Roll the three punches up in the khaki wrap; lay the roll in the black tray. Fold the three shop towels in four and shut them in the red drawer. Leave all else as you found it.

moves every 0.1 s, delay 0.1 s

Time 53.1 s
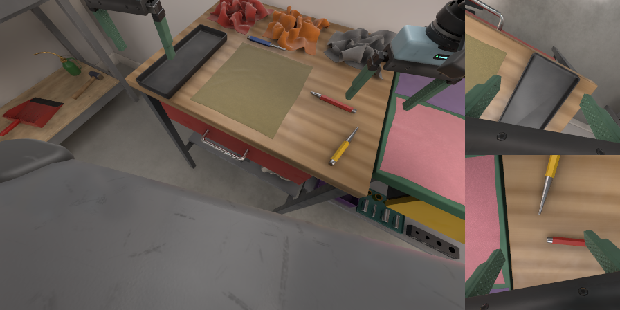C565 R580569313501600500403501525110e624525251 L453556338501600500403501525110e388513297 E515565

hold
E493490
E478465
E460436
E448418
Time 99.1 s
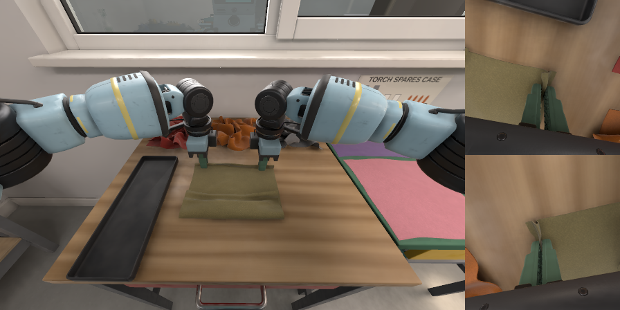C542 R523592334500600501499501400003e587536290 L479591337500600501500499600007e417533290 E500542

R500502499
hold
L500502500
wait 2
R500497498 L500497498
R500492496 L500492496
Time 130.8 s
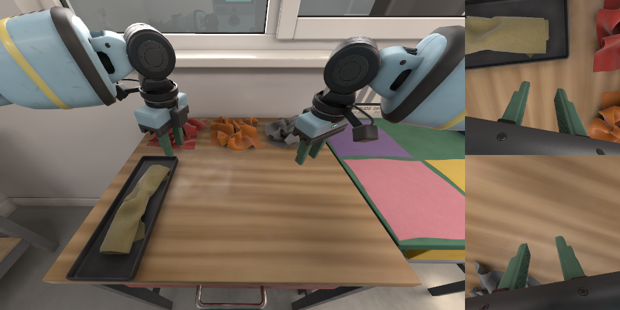C542 R546572325500600506411503454036e609524278 L465567330495600505524497597035e405518282 E500542

R494499513501505501500 L506500510502483499500
R494499513501505501500e490495505 L505500510502484499500
R494500513502505500500e491495504 L505500510502484498500
R493500512502504500500 L505500510502484498500
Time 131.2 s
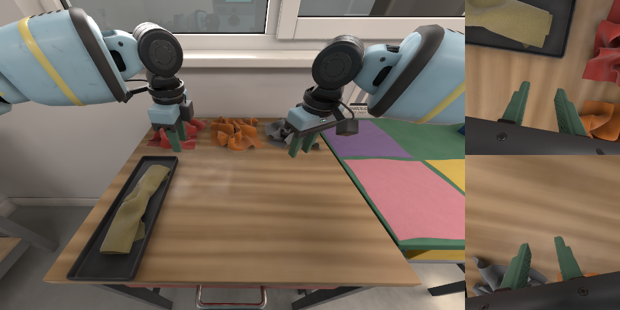C542 R544571330500600508408503461033e605523280 L467567334496600506502494600035e408518284 E500542

R494501511501504500500 L505501510502484499500
R494501512501504501500 L506501510502484499500e508498502
R494501512502505501500 L506502511502484498497e508498502
R493502512502505500500 L506503511503483498500e509499503
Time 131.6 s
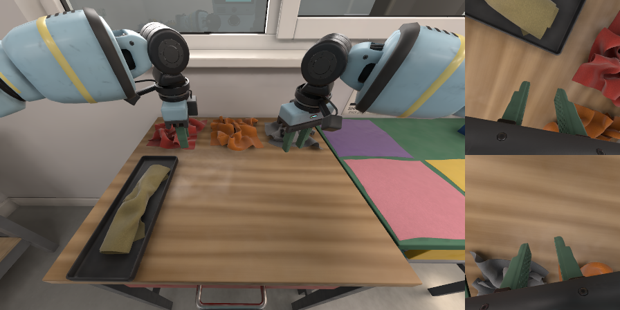C542 R541572336500600509406503467033e601523283 L469567338497600508478492597034e412518285 E500542

R492503513502505500500 L506504511502483498500e509501503
R492503514502505501500 L506504512502482498500e509500502
R493503513502505501500 L508505512503482497500e510502504
R493504513501505501500 L508506512503482497500
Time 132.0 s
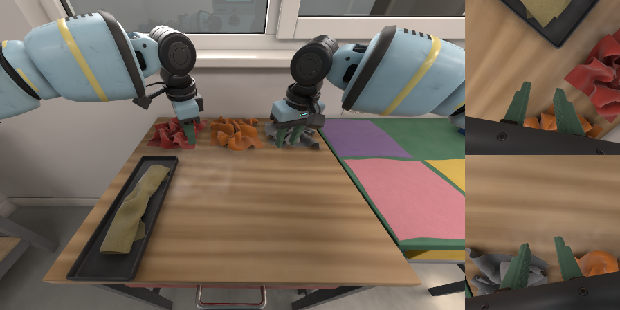C542 R538573341500599512403503474033e596524285 L472569343498599510452490587032e416518287 E500542

R492505513501504501500 L507506512502481497500
R492506513502504500500 L507507513502481497500
R492505513502505500497 L508507513503482498500
R492505513502505501500 L507507512503482498500
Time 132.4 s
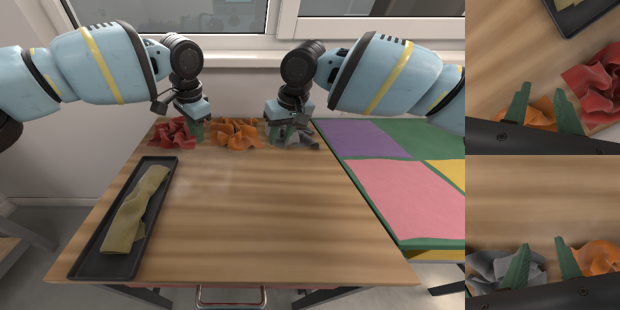C542 R534576348500599514402503482031e590525287 L476572350498599513427490567032e421521288 E500542

R493505513502505501500 L507507512502482497500
R493505512502505501500 L507508512502482497500e512502502
R493506512502504501500 L507508511503483497500
R493506511502504501500 L507506511503484497500
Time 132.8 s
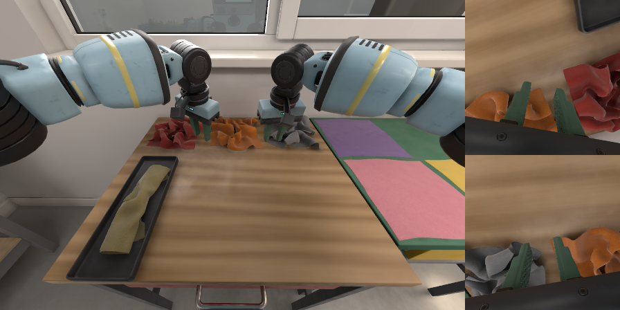C542 R531578353500599517401502489030e585527289 L479575355499599516411492545032e426522290 E500542

R494505511502504500500 L507507511502485497500
R494505510501504500500 L506507510502485497500
R494505509501503501500 L506507509502486497497
R494504509502503501500 L505506509502487497497
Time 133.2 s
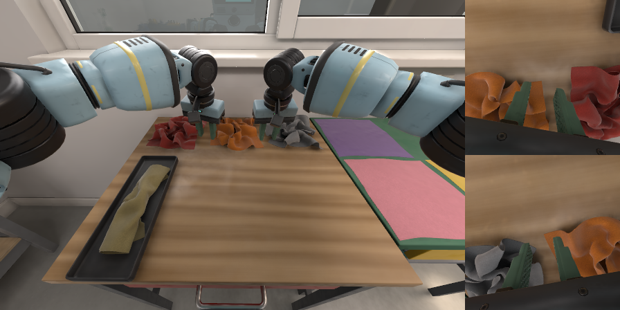C542 R528580357501598518400502495030e581529291 L482578359499598518403495525031e431525291 E500542

R496504509502503501500 L505505508501488497500
R496504507501503501500 L504505507501490498500
R496503506 L504505506501491498500
R496502506501502500500 L504504505501492498500
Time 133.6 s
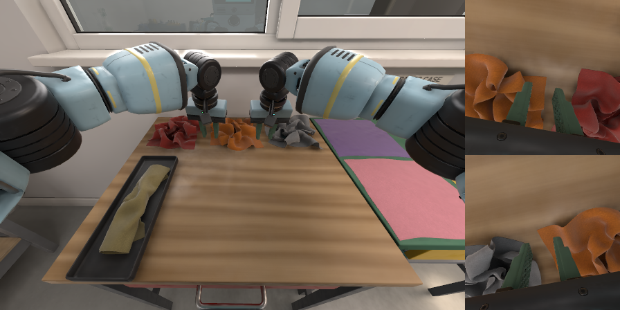C542 R526582360500598520400500499030e577530292 L483580362500598520400498509029e435527292 E500542

R497502505 L503502504501494498500
L501501503501496499500
hold
hold
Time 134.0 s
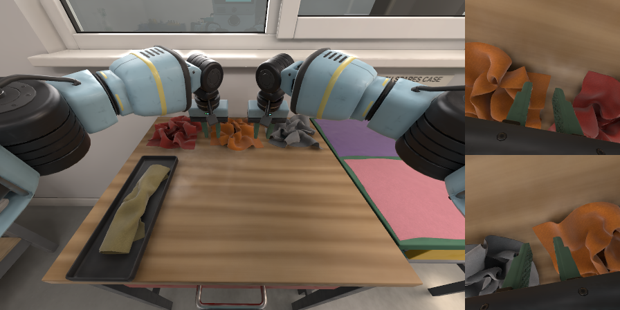C542 R525582362500598521400500500030e576530292 L485581364500598521400500500029e436528292 E500542

hold
R500502500499499500500 L499502500499500500500
R500504499498498500497 L498506500498500500500
R500506499498497499500e497499500 L498509501498501500500
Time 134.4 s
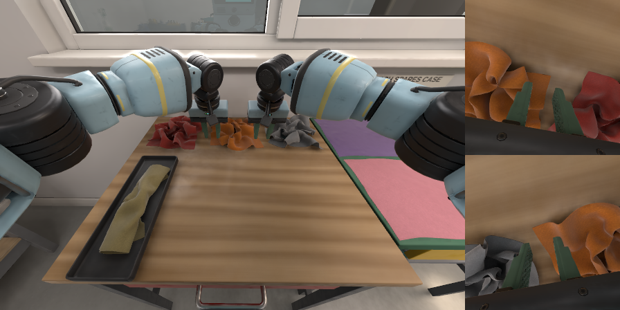C542 R525583362500598519400500499027e575531292 L484582364500598519400500500029e437529292 E500542

R500507499497496499500 L497509501497500500500
R500507499497495499500 L497510501497500500500
R500509499497496499500 L497510501497500500500
R500508500498497500500 L498508501
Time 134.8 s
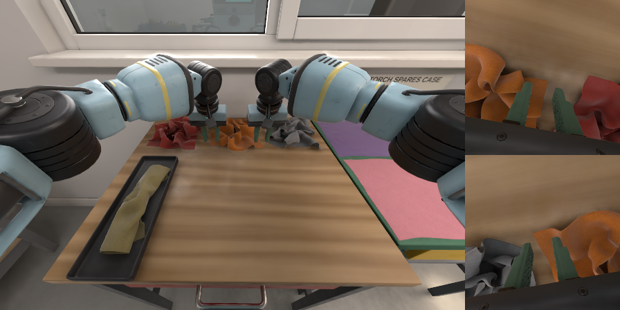C542 R526587361500599515400502492027e573532292 L483587364500599515400500501029e439532292 E500542

R500507499499498500497 L499507502499500500500
R500506500 L503505502
R498506501 L507504502
R497506501 L508503502
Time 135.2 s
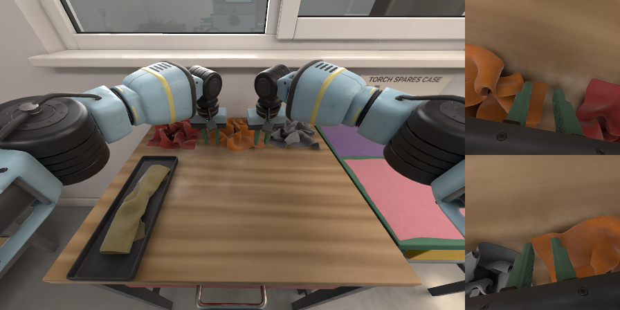C542 R525590361500599514400501491024e572534293 L484589365500599514400500500029e442534292 E500542

R496506500 L507503502
R497505500 L505503501
R499504500 L502503501
R500503500 L500502500
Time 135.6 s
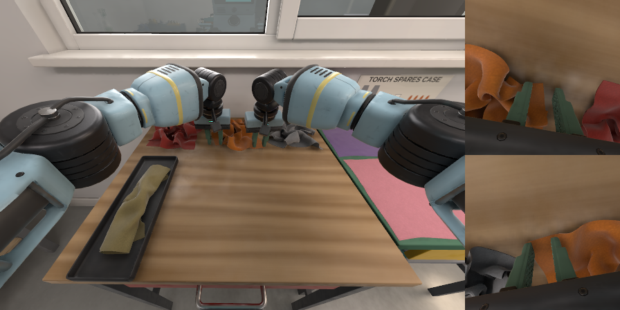C542 R524592361500599514400502491024e572535293 L486590366500599514400500500029e445535292 E500542

R500503500 L500502500
hold
hold
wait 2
L497501500
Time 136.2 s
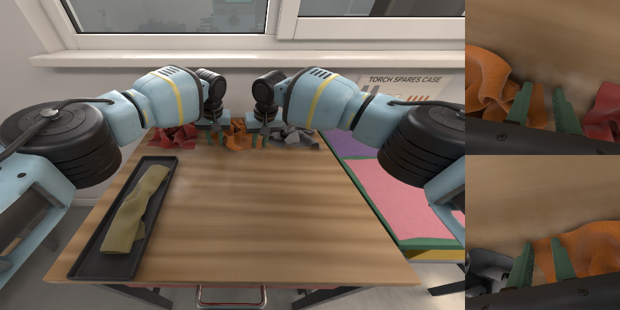C542 R524592362500599514400501491024e572535293 L486591366500599514400500500029e445535293 E500542

L494501500
L491501501e494495501
L489501501e492495501
L489501500
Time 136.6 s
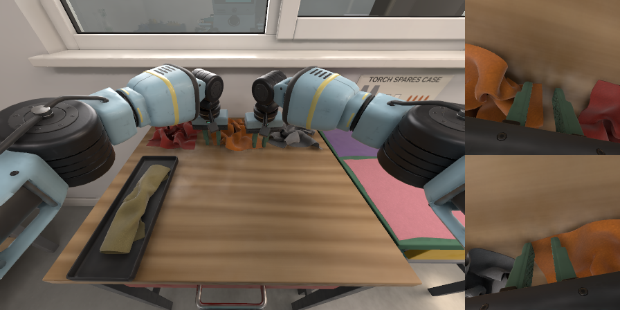C542 R524592361500599514400501491025e572535293 L483591366500599514400500500029e441534293 E500542

L490501500
L491501501
L493501500
L496502500
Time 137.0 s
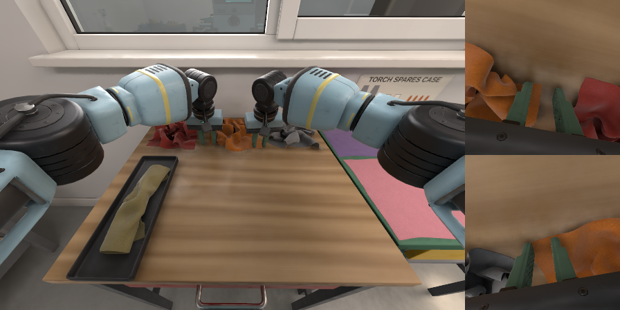C542 R524592361500599514400501491025e572535293 L479591366500599514400500501029e437533293 E500542

hold
hold
L501499501499500501497
L502496501500500501496
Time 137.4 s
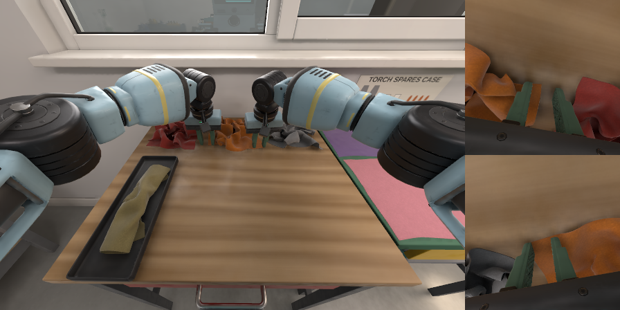C542 R524592362500599514400501491024e572535293 L479591366500599514400500500026e438533293 E500542

L506496501500500500500
L509497502
L511499502
L509500502
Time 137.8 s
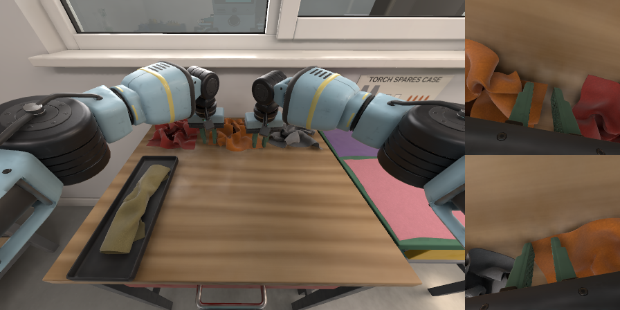C542 R524592361500599514400501491025e572535293 L482589366500599514400500500025e442534293 E500542

L505502501
L502503501
L501504501
L501504500
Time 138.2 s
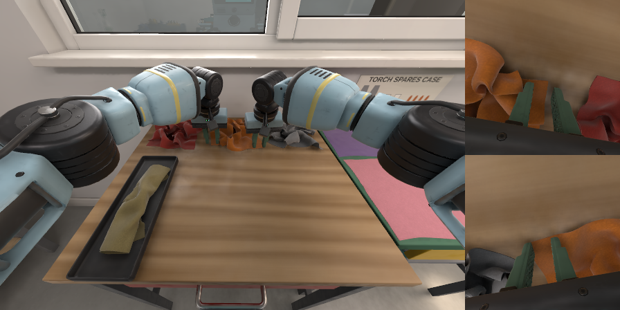C542 R524592361500599514400501491024e572535293 L484590367500599514400500500025e445535292 E500542

L501503500
hold
hold
R501501500500500500495 L500502500500500500495
R501501500500500500490 L499502500500500500492
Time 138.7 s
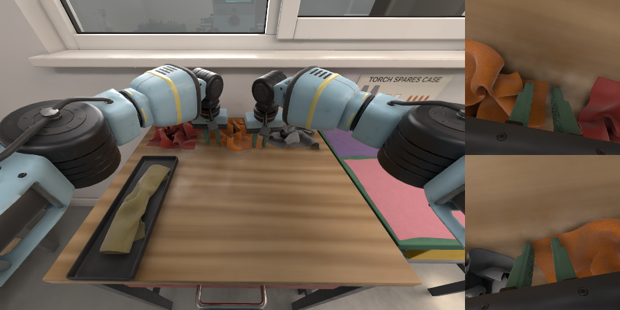C542 R524592361500599514400501491020e572535293 L484591367500599514400500500023e444535293 E500542

R502501501 L498502500
L497502500500500500494
R502501501
R502501500500500500495 L497502501500500501497
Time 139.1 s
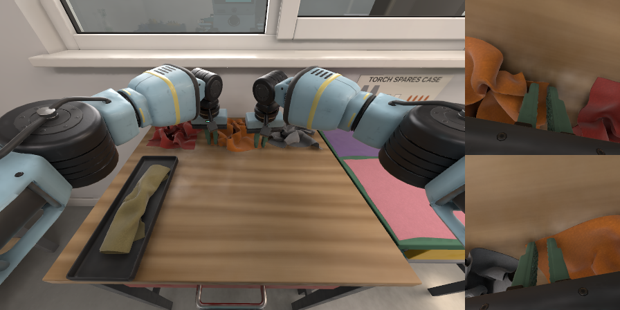C542 R525592362500599514400501491015e572536293 L483591367501599514400500501012e443535293 E500542

R502501500
R502501501500500500497 L497502500500500500497
R502501501 L497502500
L497502501
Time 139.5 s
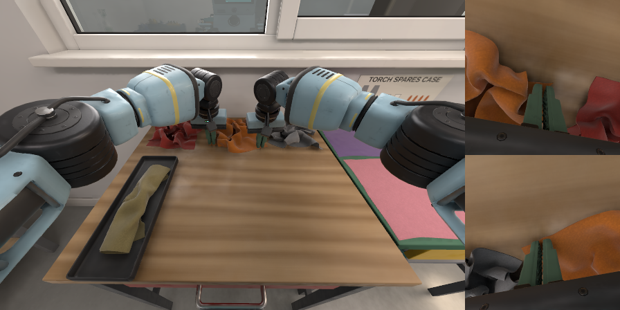C542 R525592362500599514400501491003e573536293 L482591367500599514400500501003e442535293 E500542

R502501500 L498502501
R502501501500500499495 L498502500500500500495
R502501501 L497502500
hold
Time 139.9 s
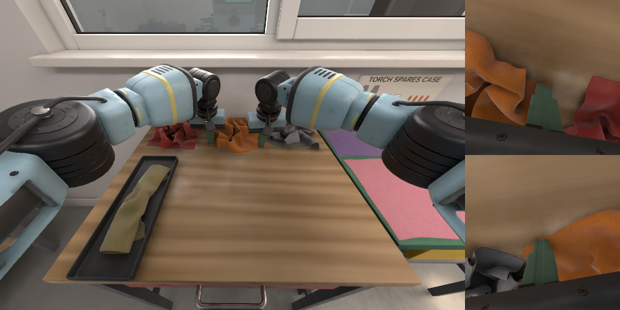C542 R526592362500599514400502491000e573535293 L482591367501599514400500501000e441534293 E500542

hold
R501501500
hold
hold
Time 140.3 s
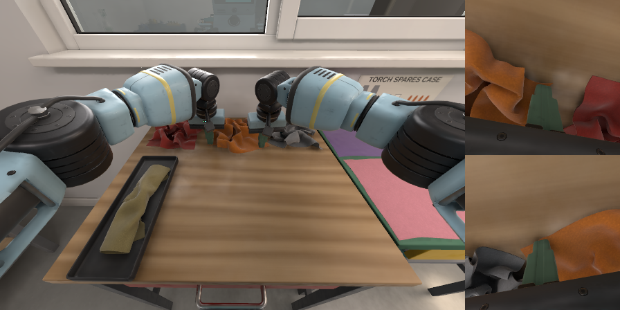C542 R526592362501599514400502491000e573535293 L482591367501599514400501501000e441534293 E500542

hold
R501502498499500500500 L498502497499500501500
R501502494 L497502493
R501502491498501501500 L497502490498500500500
R501502489 L497502489
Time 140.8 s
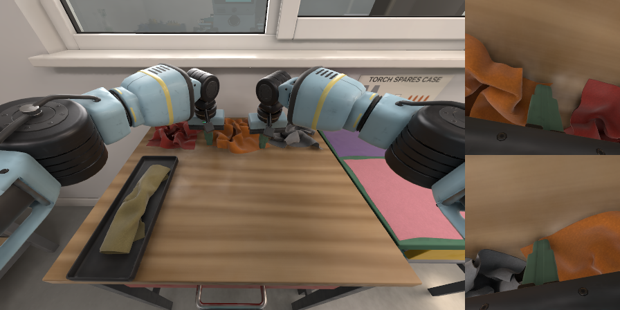C542 R527592359500599513400501492000e576535293 L481591364500599513400500501000e438534293 E500542

R502502488498501500500 L497502488498500500500
R502502488497502500500 L497502486497500500500
R502502487497502500500 L497502486497500500500
R503502487497502500500e509496498 L497502485e487493499
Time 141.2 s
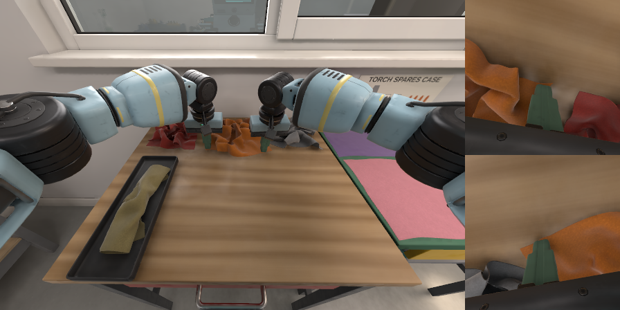C542 R528592354500600510400501494000e580535292 L480591359500599510400500501000e432532292 E500542

R503502487 L496502485498500500500
R503502487498501500500 L495502485497500500500
R503502488497501500500 L495502486497500500500
R503502488497502500500 L495502486497500500500
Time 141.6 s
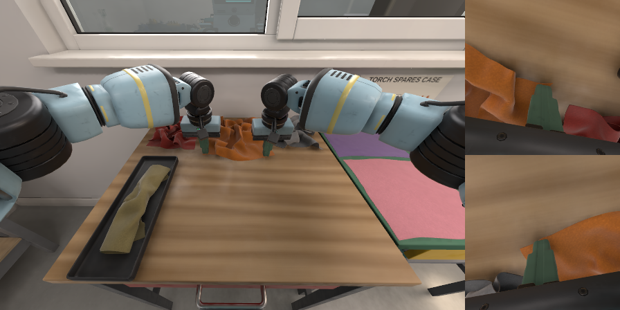C542 R529592349500600507400500495000e584534291 L478591352500600507400500501000e426530291 E500542

R503502487497502500500 L494502485497500500500
R504502486497501500500 L493502484497500501500
R504502486497501500500 L493502484
R505502486497502500500 L493502485498500500500
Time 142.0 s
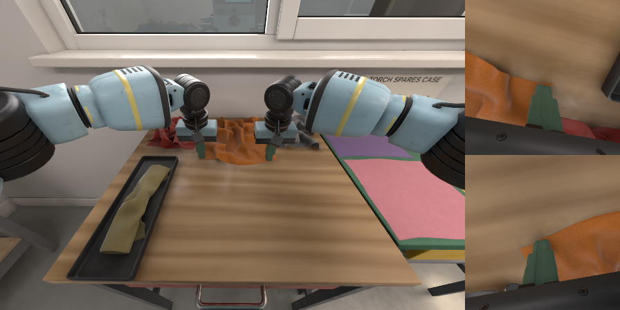C542 R531592343500600503400500498000e588534290 L475591346500600504400500501000e420529290 E500542

R504502487498502500500 L493503486497500500500
R503502489498501500500 L493503487497500500500
R503502491498501500500 L494502489
R502502494 L496502492498500500500
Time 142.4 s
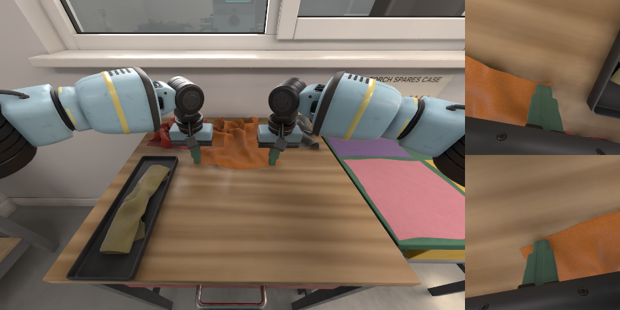C542 R532592339500600501400500500000e591534289 L473591340500600501400500501000e415529289 E500542

R501502496 L498503496
R500502499499500500500
R500502500
hold
